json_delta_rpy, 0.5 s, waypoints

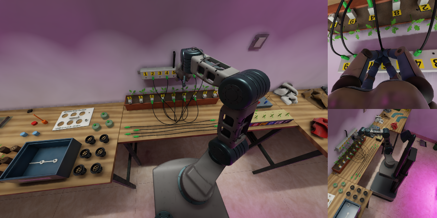R 652 -66 289, 58 -13 -80, 71 56 42, 0, tips 0 -10 159, 16 0 158, 0 7 156, -9 0 158. Base. Head -8 50. Camera 16 152 726, 64 -9 -77, -14 -99 0

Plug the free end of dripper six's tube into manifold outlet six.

{"arm": {"position": {"x": 4.2, "y": 0.3, "z": 1.1}, "rotation": {"roll": 0.0, "pitch": -0.1, "yaw": 0.0}, "thumb": {"thumb_x": -2.0, "thumb_y": 27.0, "thumb_z": -18.0}, "index": {"index_x": -37.0, "index_y": -4.0, "index_z": -25.0}, "middle": {"middle_x": 0.0, "middle_y": -31.3, "middle_z": -24.8}, "ring": {"ring_x": 34.9, "ring_y": 0.0, "ring_z": -27.1}}, "base": {"forward": 0.2, "left": 0.0, "turn_left": -0.1}}
